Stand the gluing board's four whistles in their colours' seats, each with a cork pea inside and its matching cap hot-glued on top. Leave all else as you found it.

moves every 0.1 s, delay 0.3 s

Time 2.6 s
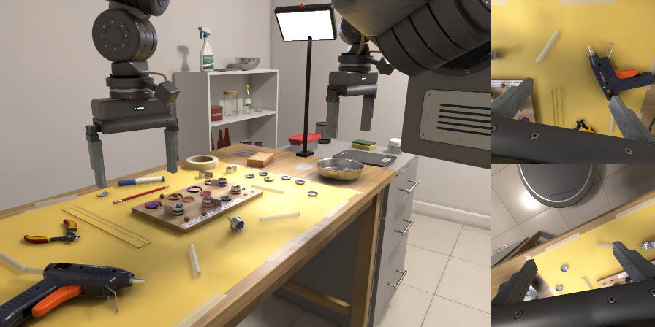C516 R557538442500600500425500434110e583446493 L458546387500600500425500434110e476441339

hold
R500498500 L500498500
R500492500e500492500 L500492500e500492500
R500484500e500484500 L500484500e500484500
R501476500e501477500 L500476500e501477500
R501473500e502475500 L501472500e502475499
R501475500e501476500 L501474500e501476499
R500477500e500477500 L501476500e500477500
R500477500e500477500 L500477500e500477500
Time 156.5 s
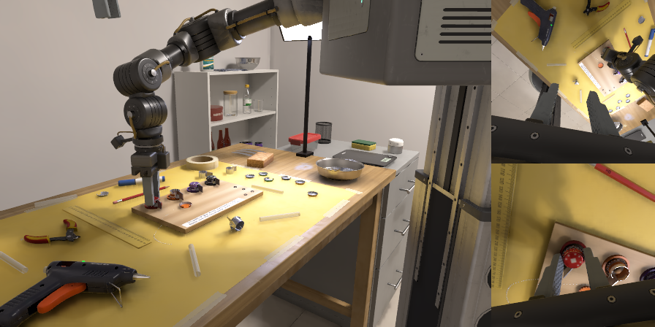C516 R443583451500600500506500600031e468486498 L447484399509599510493490599042e480408341

R506482500500497500500 L486558474497480500500
R513477500500492500500 L486559474497480500504
R525481499500484500500 L487559474497481500500e486537486
R536490499500478500497e503489511 L487558473497480501504
R539497499500477500500e503492510 L486557474497480501500
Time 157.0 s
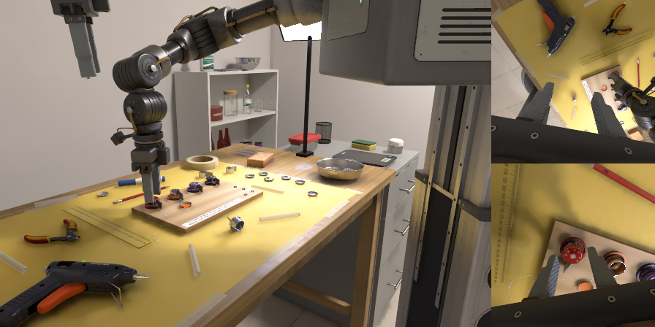C516 R444579451500600500504499600042e468484499 L441508389506599508466495594055e471423333

R534499499500480500500 L486558474497480501504
R523499499500486499500 L485558474497480501500
R514500500500491499500 L486558474497480502505
R507500500 L486558474498480502500
L486557474498481502503
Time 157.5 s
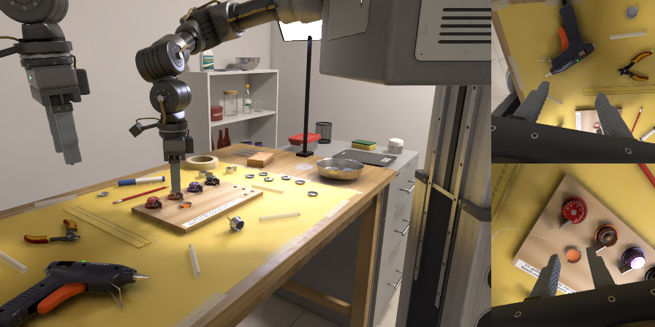C516 R459574451499600501472499596039e469479504 L435537376504600505436499577067e465443326

L487552476498483502500
L489545480498485502500
L492533486499489501500
L495522491499492501500
L497510496
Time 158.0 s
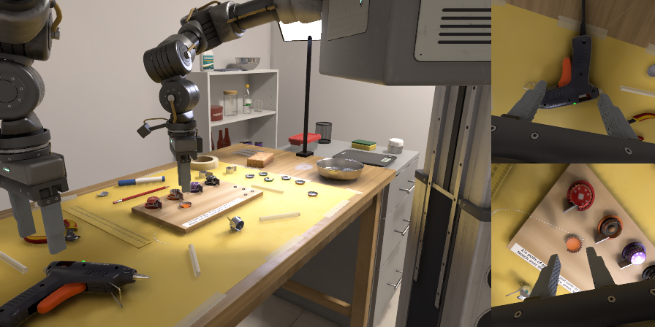C516 R463574450500600501464499593039e470480505 L428566363501600501415500552075e464465323

hold
hold
hold
hold
hold
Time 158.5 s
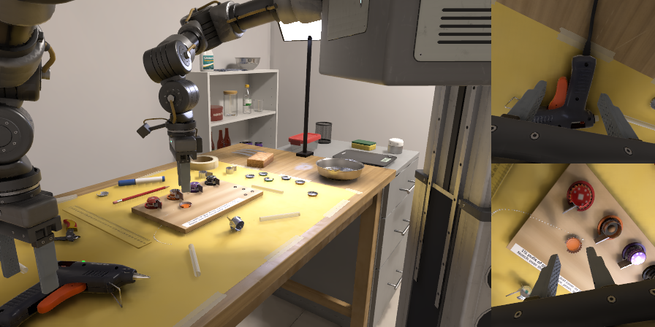C516 R463574451500600500465500594039e470480505 L426576358500600500409500541075e464473324

R500500501
hold
hold
hold
R500505500
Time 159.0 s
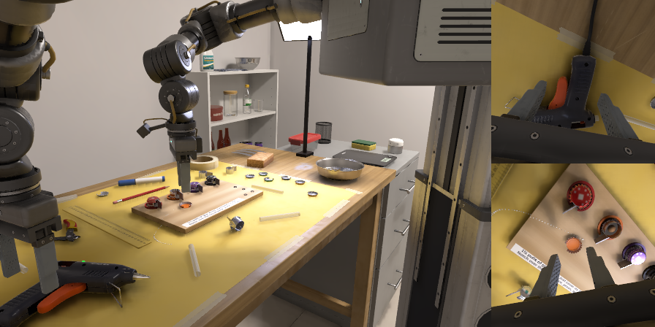C516 R463574451500600501465500594039e470480505 L426576358500600500409500541075e464473323

R500511501
R501520501
R501525501499500500500
R501523501
R500516501
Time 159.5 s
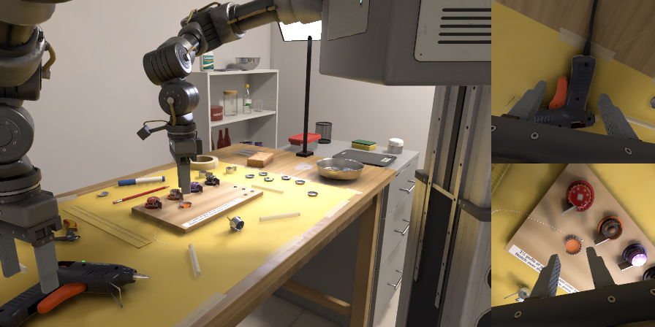C516 R463576451500600501465499594039e470481505 L426576358500600500409500541075e464473323

R500508500
hold
hold
R500500500500500500488
R500500500
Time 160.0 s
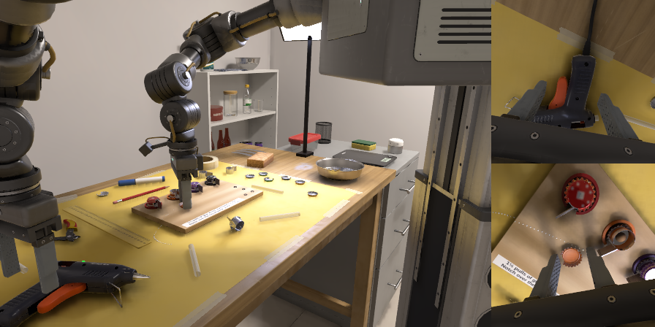C516 R463585451500600500465500594039e472487505 L426576358500600500409500541075e464473323

hold
hold
hold
hold
R500494500500500500497 L500505501500498500500
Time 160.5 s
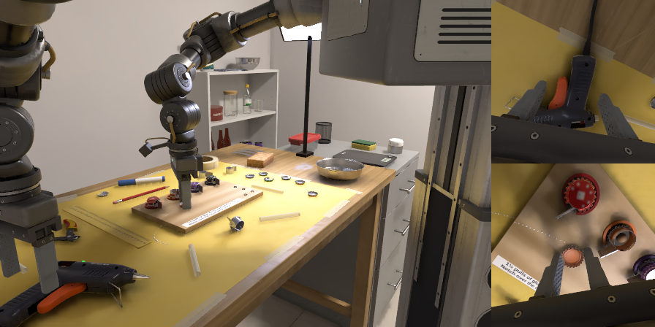C516 R463585451500600500465500594030e472487504 L426576358500600500409500541075e464473323

R500486498 L500511501500496500500e501506505
R501476492500502500500 L501520501
R502471483500503500500 L500525501500498500500
R502479465500506500500e481484469 L500524500
R502492449500509500500e476490449 L500517500500499500479
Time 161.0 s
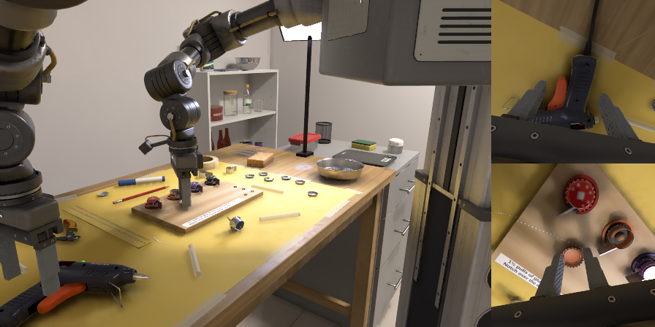C516 R463583451500600500465500594029e471486505 L426578359500600500408500539075e464474325

R503501439501510500500e477499438 L500509499
R503503437500510500500e483505438
R505504439500511500500e487501438
R505503440500511500500e491500438
R504502439500511500500e496503438
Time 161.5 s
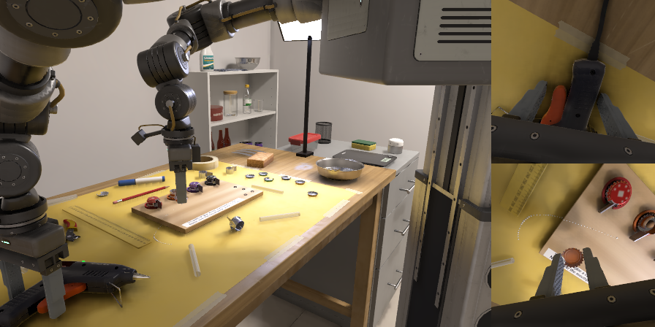C516 R464575433500600500476500597029e463480487 L426587359500600500407500537067e465481328

R504503438500510500500e501507440
R503503438500510500500e505508441
R503503440500510500500e509508443
R504503446499510500500e511507448
R504502453499508501500
